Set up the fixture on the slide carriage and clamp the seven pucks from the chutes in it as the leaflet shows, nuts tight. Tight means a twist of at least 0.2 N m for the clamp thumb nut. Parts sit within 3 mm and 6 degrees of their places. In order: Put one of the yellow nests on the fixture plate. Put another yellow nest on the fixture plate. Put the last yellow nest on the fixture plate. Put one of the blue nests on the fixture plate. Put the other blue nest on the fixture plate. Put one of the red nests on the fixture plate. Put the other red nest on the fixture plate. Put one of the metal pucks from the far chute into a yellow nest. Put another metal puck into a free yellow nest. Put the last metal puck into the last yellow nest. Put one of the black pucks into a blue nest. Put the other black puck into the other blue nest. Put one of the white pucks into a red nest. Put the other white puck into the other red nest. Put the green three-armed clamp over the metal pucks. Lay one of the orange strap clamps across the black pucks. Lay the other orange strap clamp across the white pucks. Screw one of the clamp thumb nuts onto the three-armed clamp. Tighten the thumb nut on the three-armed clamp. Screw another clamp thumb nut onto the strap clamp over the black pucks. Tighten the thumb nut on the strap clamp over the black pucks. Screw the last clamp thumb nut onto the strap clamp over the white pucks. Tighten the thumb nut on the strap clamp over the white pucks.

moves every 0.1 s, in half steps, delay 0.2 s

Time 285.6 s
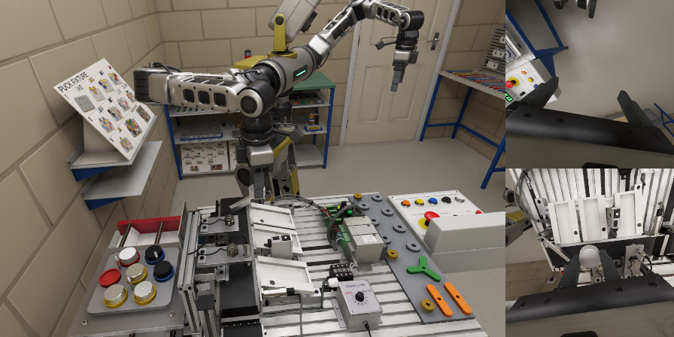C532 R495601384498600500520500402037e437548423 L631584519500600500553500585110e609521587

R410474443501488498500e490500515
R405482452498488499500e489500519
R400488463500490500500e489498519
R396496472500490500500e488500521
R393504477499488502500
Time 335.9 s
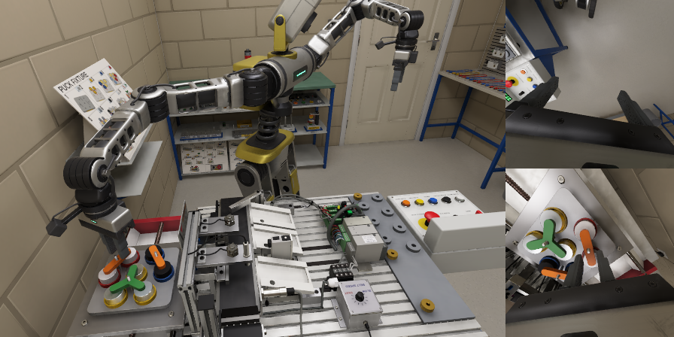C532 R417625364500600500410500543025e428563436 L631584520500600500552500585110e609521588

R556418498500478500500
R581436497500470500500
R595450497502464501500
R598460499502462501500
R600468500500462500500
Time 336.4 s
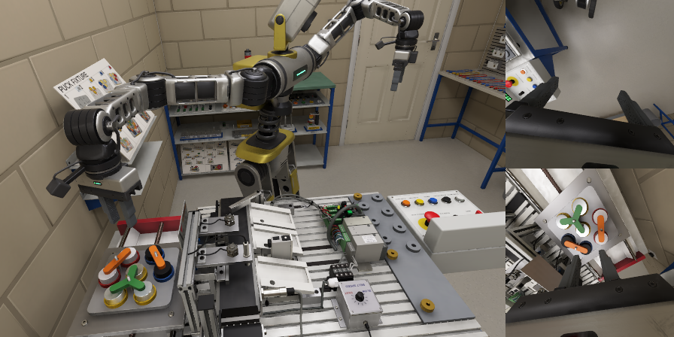C532 R429602364500600499404500528034e429555436 L631584520500600500552500585110e609521588

R601474502501462498500e512484484
R602484509501462498500e512484484
R605494513501462498500e512496479
R607500514501462498500e514508471
R605504513501464498500
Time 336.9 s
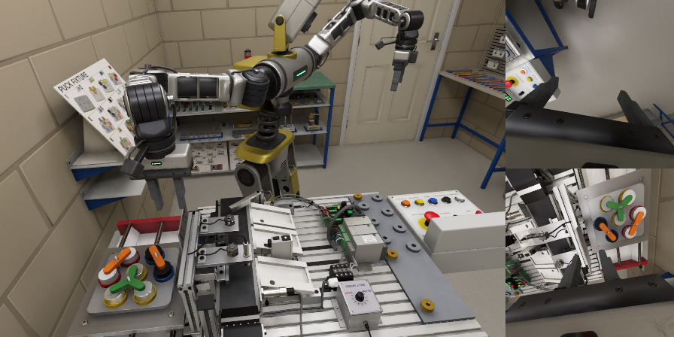C532 R453594365500600500400500496034e432550432 L631584520500600500552500585110e609521588

R605508513500464500500
R606512511500462500500
R605514508501462498500
R604518506501462498500
R604518506500462500500
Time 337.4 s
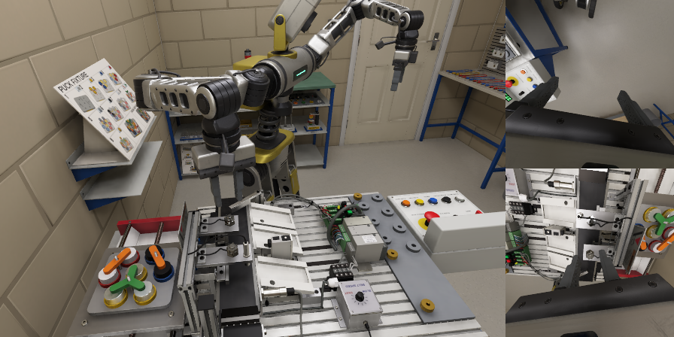C532 R485595369500600500410500457034e438552421 L631584520500600500552500585110e609521588

R604520506500462500500
R606520507501462498500
R604518506499462497500
R604518506498462499500
R606520507500464500500
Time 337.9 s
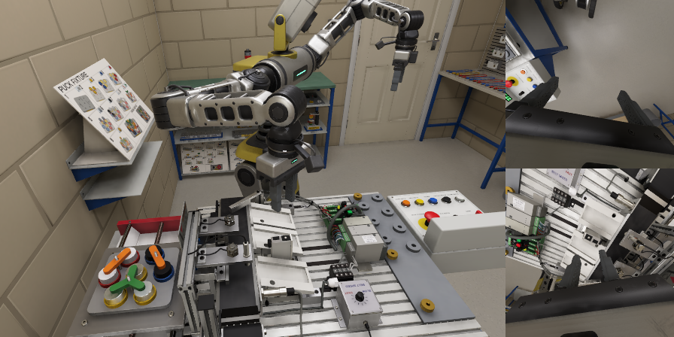C532 R514600370500600501431500428034e453559406 L631584520500600500552500585110e609521588

R606520507500464500500e590534461
R605518504498462499500e591522468
R604518506498462499500e594522476
R604518506500462500500
R604520506500462500500
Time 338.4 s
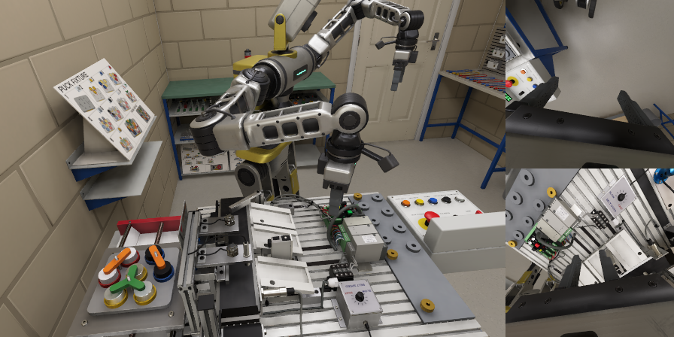C532 R543606372500600500461500408034e477568394 L631584520500600500552500585110e609521588

R604522506499462497500
R601532507499464497500
R591548504498468499500
R565574503500478500500
R537594502500486500500
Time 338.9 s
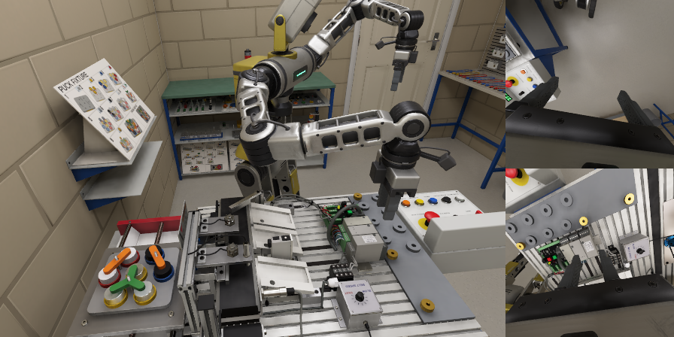C532 R572612374500600500496500400034e504574392 L631584520500600500552500585110e609521588

R513596500
R503586499
R501562498
R500538500
R500518500
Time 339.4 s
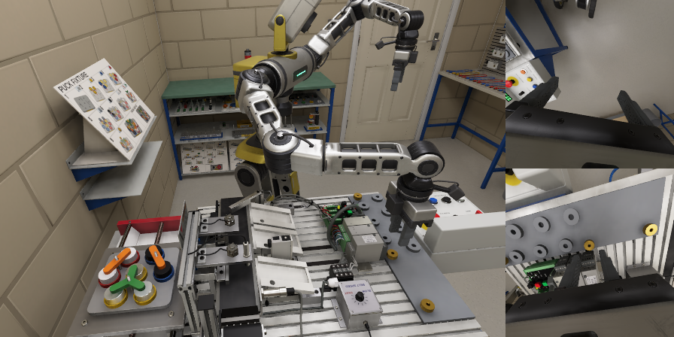C532 R582634374499600500508500400034e513582395 L631584520500600500552500585110e609521588

hold
hold
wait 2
R499510502
R499520502
R499528502
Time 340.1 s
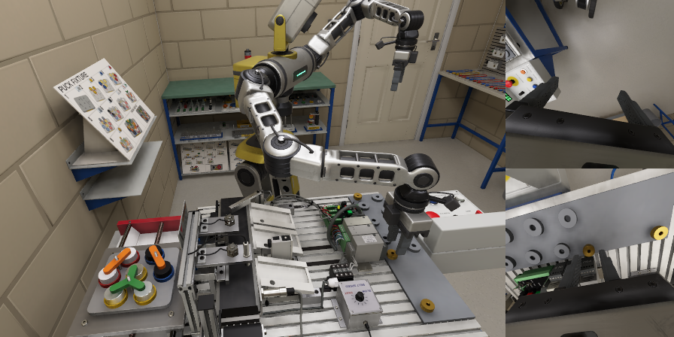C532 R582640374500600500508500400034e513584396 L631584520500600500552500585110e609521588

R499532502
R499530502
R500522500
R500512500
hold
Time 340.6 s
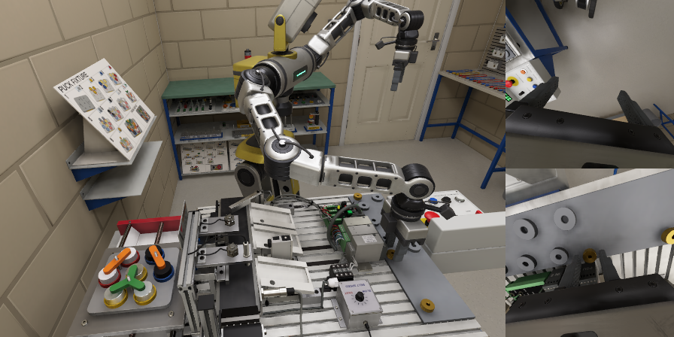C532 R581647375500600500508500400034e513586396 L631584520500600500552500585110e609521588

hold
R500498500500500500482
hold
R500500500
hold
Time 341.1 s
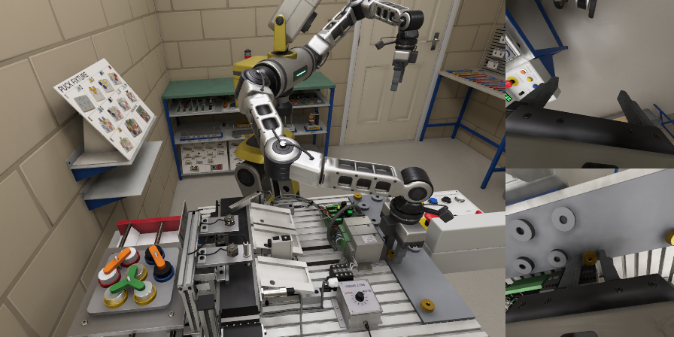C532 R581648375500600500508500400025e513587397 L631584520500600500552500585110e609521588

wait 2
R500488500
R500470500
R501444498
R500422500
R500402500
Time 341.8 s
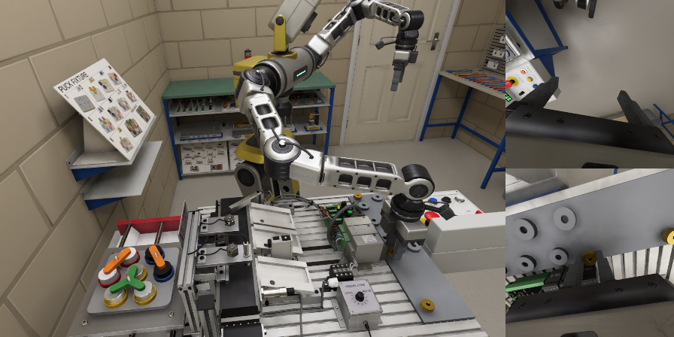C532 R581646375500600500508500400025e513586396 L631584520500600500552500585110e609521588

R496394500500498500500
R475396497500496500500
R451408492500492500500
R425434486500486500500
R404460482502482501500
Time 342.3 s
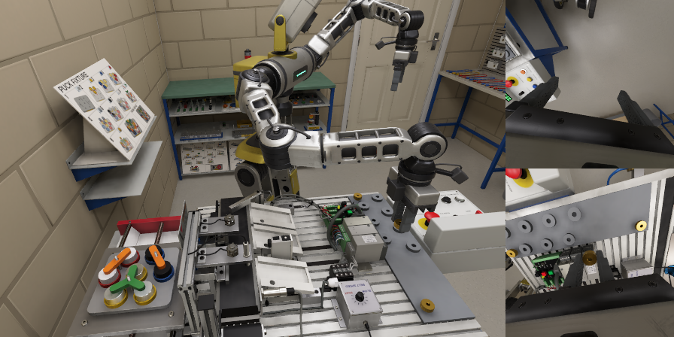C532 R580622375500600500509500400025e510576393 L631584520500600500552500585110e609521588

R393474482502482501500
R392480481502480501500
R393480482502480501500
R393478482500482500500
R393476482499482502500
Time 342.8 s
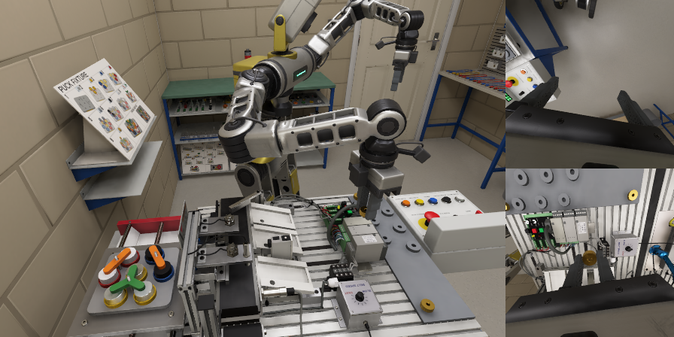C532 R554608370500600500525500403025e487571392 L631584520500600500552500585110e609521588

R393474482499480502500
R393474482502480501500
R393474482502480501500
R394474480500482500500
R394476480500482500500
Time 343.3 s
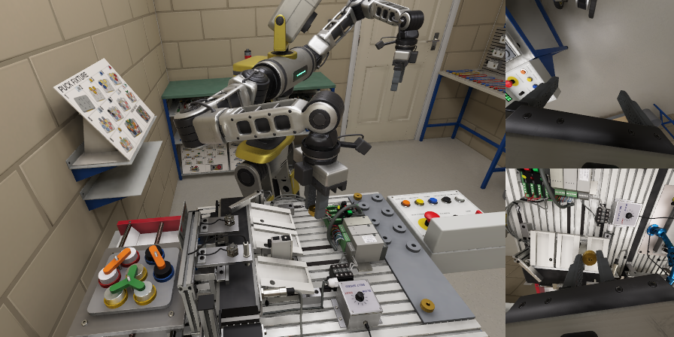C532 R527602365500600499541499409025e463564399 L631584520500600500552500585110e609521588

R393480482500480500500
R393484482499480502500
R392486481499480502500e459486538
R392490481500480500500e466492534
R392496481500482500500e467496535
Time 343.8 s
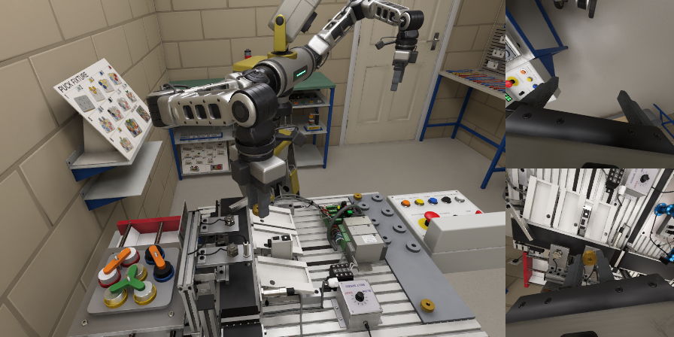C532 R495595360500600500558500419025e447557411 L631584520500600500552500585110e609521588

R392500481500482500500e473486533
R392500481499480502500e481476526
R392502481499480502500e487480523
R392508481499480502500e491492514
R392514481499480502500e496502505
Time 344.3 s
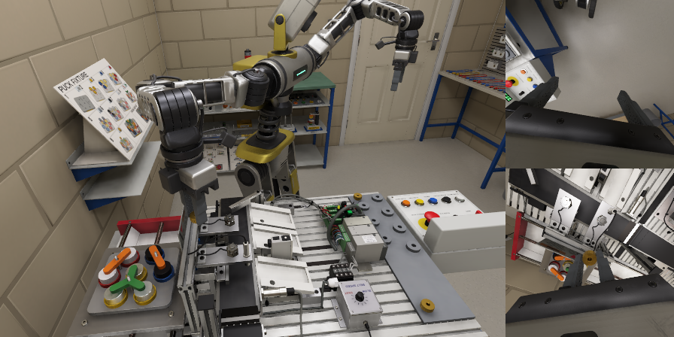C532 R465594354501600500572500431025e439554420 L631584520500600500552500585110e609521588

R393522482499480502500
R400536483500480500500
R421560484500484500500
R446582487499490502500
R474590494
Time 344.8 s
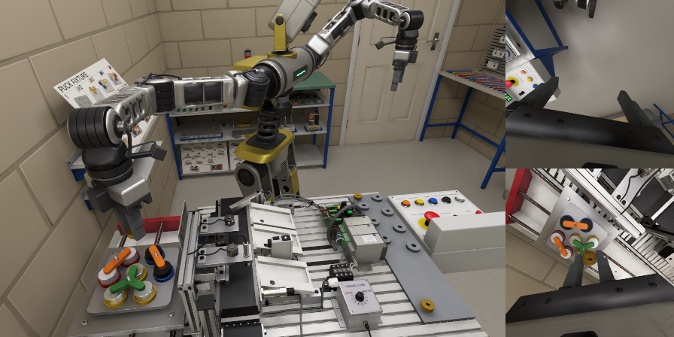C532 R438598350501600500583500444025e438554421 L631584520500600500552500585110e609521588

R494584499499498502500
R502562501
R503536499
R500516500
R500504500
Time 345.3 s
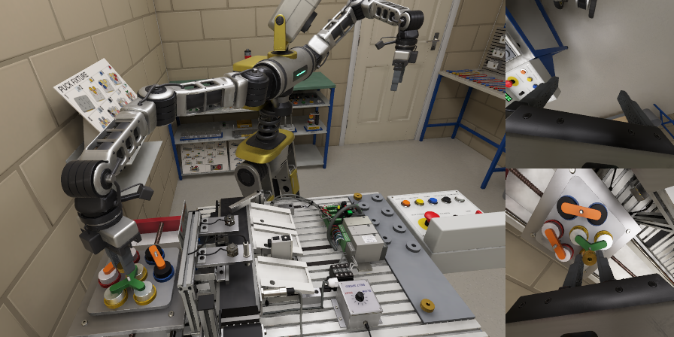C532 R428621348500600500586500449025e438559419 L631584520500600500552500585110e609521588

hold
hold
hold
R500506500
R499512497
R499514497
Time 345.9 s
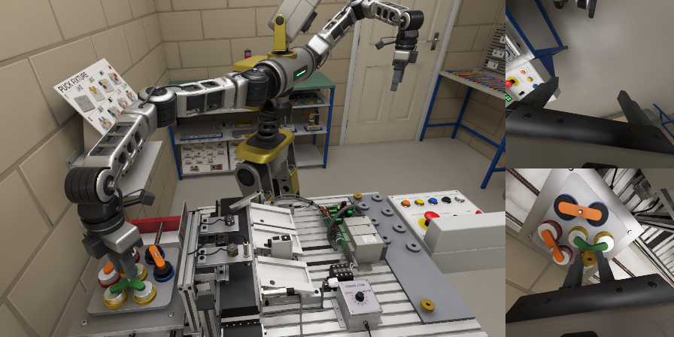C532 R428623348500600500586500449025e438560419 L631584520500600500552500585110e609521588

R500512500
R500512500
R500510500
hold
hold
